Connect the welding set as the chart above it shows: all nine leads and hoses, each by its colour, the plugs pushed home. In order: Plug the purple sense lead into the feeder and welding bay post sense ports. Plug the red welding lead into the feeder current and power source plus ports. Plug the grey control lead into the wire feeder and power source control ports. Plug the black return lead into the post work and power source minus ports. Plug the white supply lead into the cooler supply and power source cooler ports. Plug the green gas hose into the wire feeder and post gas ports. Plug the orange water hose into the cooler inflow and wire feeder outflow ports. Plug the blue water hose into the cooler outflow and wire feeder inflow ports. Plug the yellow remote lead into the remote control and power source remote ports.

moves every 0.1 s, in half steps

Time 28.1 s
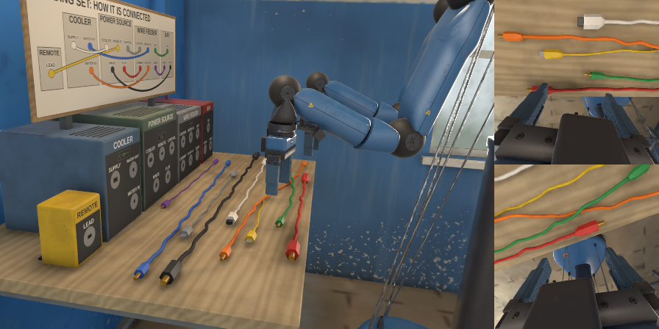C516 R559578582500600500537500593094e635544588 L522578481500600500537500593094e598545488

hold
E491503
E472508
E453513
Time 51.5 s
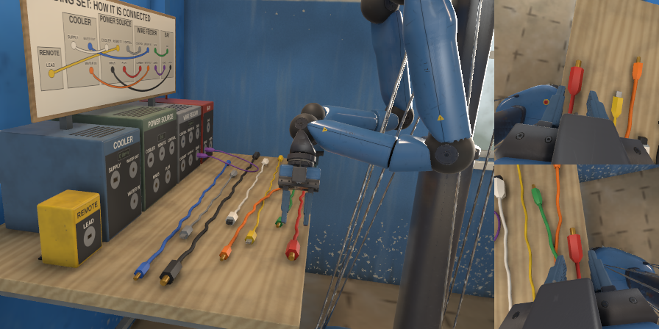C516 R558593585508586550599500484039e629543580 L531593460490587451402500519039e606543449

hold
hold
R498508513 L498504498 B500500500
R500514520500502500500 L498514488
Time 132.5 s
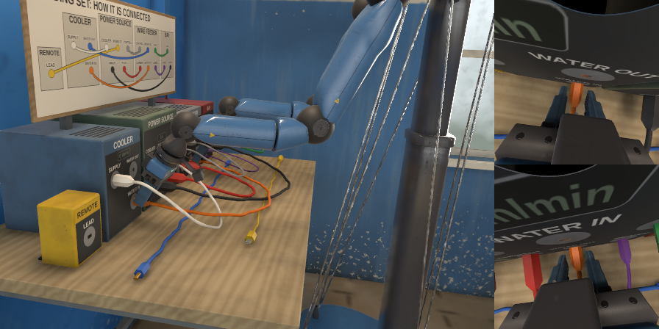C516 R458594600451587509519500598032e566541603 L436594490451586509520501598032e544540496

hold
hold
R506490501 L506490499
R514480499 L514480497
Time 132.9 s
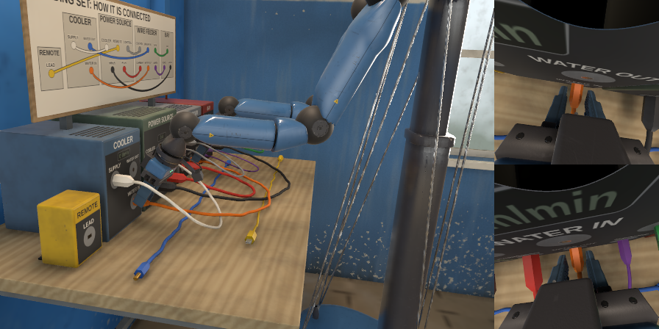C516 R458594600451587509519500598032e566542603 L436594490451587510520501598032e544541496

R524464497500502500500 L523464493500498500500
R532450496500506500497 L531452490500496500497
R533440504498514500500 L528448484500486500500
R531438512498524500500 L524452479500474498500
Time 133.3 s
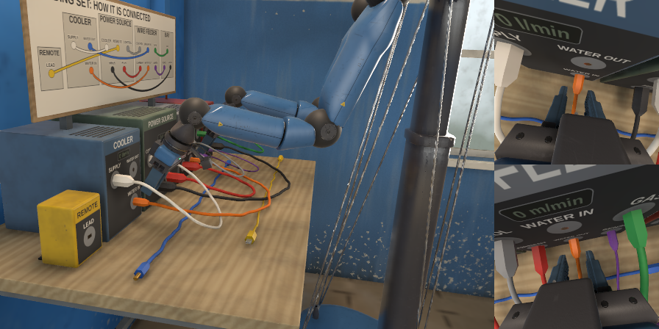C516 R464584600451587512524501597032e571543604 L442584487450586507514501599032e549543496

R526442517498530500500 L518456476500466500500
R520448520498532500500 L513464475500464500500
R519452523498534500500 L511468475500464500500
R518456521498534500500 L511466475500464500500
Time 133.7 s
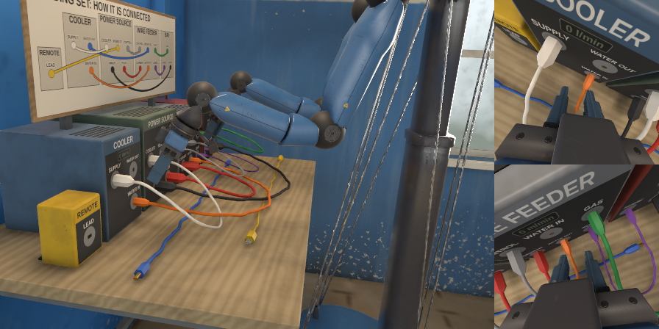C516 R469571604455587521547503588029e572544603 L445575482450586493488500599029e551543497

R514466522500532500500 L510466476500466500500
R511474522500532502500 L507466474500466500500
R511482522498532502500 L508472476500464500500
R511488522498532500500 L508476476500464500500
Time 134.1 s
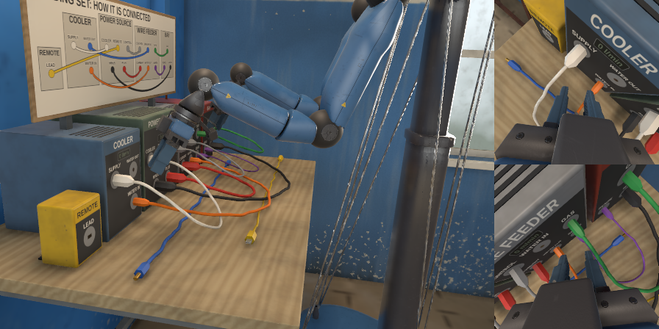C516 R472565609460586531567504574029e569543602 L447568476454586480461500592029e550543498

R512490522498534500500 L510480476500466498500
R514490522498534502500 L511484475500464498500
R514490522500532502500 L511486475500464500500
R516488521500532502500 L511486475500466500500
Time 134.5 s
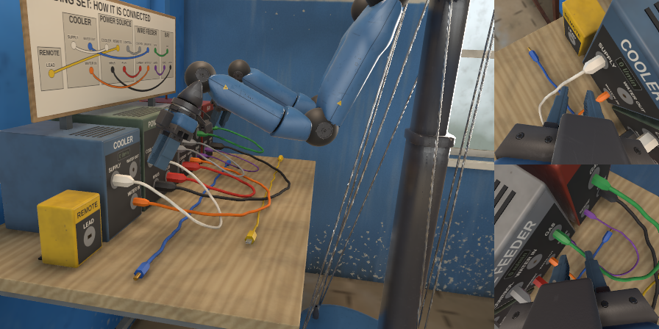C516 R475563614467586538582506557029e567542602 L449565472460587470440500580029e547542498

R516488521498532502500 L513486475500466500500
R516490521498532502500 L512486477500464500500
R516490521500532502500 L512488477500464500500
R514492522500532502500 L512490477500464498500
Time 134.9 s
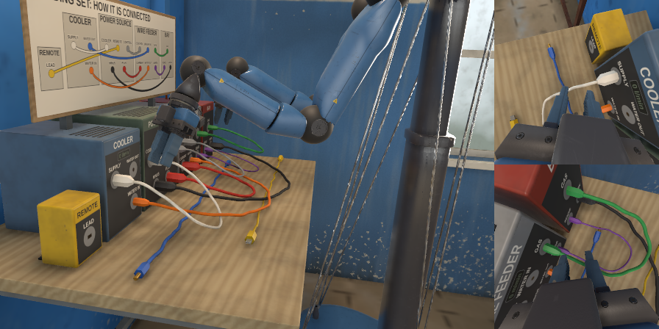C516 R479561619477586546594508532029e565541602 L452562466471587460419500558029e543540497

R514498522500534502500 L511496475500464498500
R516506521500534500500 L511504475500466500500
R516514519500532502500 L514514477500466500500
R516518519498530502500 L514518477500466500500
